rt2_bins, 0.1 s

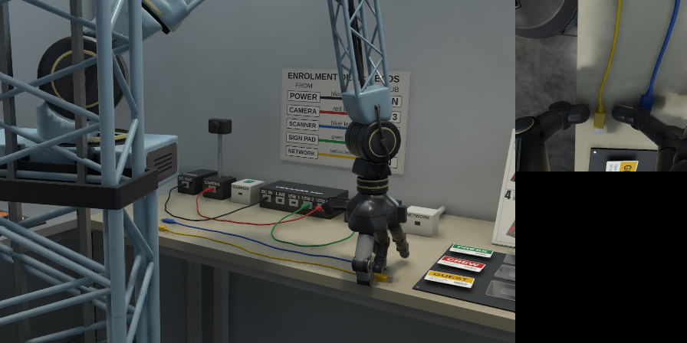R 271 -489 4, 3 -6 -100, 96 -28 4, 27, tips 0 -26 157, 30 125 157, 0 24 160, -30 125 157. Camera -802 -481 419, 96 21 -19, 21 -98 2

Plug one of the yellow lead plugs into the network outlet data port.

0 128 128 128 128 128 128 216 128 130 128 128 128 128 128 126 128 128 128 128
